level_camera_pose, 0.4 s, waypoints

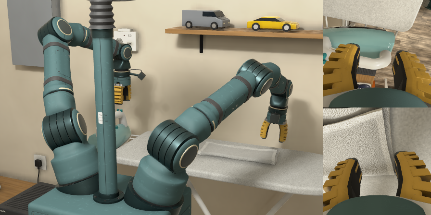R 425 555 1702, -9 99 4, 92 10 -38, 46. L -163 438 1846, -1 100 0, -39 0 -92, 46. Camera 1521, 0 25 97, 100 1 0
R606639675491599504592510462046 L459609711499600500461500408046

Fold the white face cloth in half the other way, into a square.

R605656674491599504592510462056 L459610712499600500461500408044
